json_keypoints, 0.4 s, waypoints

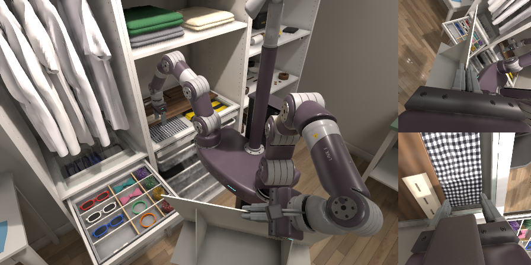R 88 -597 142, 0 -3 -100, 0 100 -3, 72. L 328 285 461, 23 -72 -65, -70 -59 40, 7. Base. Camera 598 460 959, -47 -62 -63, -78 63 -4
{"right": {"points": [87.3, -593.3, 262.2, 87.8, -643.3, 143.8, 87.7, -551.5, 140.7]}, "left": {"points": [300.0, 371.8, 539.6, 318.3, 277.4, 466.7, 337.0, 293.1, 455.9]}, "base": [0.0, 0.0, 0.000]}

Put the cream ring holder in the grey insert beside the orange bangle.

{"right": {"points": [86.1, -702.9, 262.9, 86.5, -755.8, 145.8, 86.4, -664.2, 140.4]}, "left": {"points": [299.9, 370.7, 540.0, 320.6, 278.0, 466.1, 334.5, 289.7, 457.9]}, "base": [0.1, 0.0, 0.000]}
